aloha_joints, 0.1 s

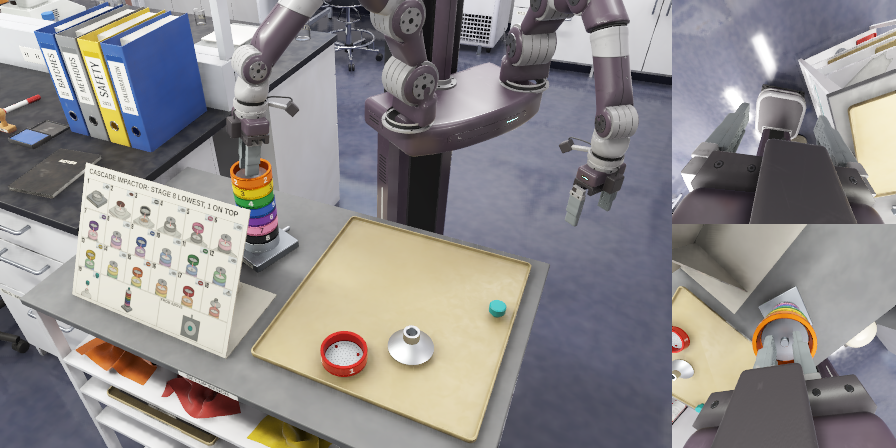R joints 91 15 17 100 0 39 1, 56 -607 237, 0 -17 -99, -100 2 0, 26. L joints -21 30 27 87 0 35 21, 449 35 107, 0 0 -100, 0 -100 0, 94. Torso joints 714. Base. Camera 1050 -918 877, -70 36 -62, 49 87 -4
[-0.374, 0.531, 0.467, 1.526, 0.000, 0.619, 0.374, 1.00, 1.580, 0.255, 0.289, 1.741, -0.004, 0.688, 0.011, 0.28, 0.714, 0.000, 0.000, 0.000]

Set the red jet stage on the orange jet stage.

[-0.374, 0.531, 0.467, 1.525, 0.001, 0.619, 0.373, 1.00, 1.559, 0.227, 0.245, 1.713, -0.005, 0.788, 0.016, 0.28, 0.714, 0.000, 0.000, 0.000]
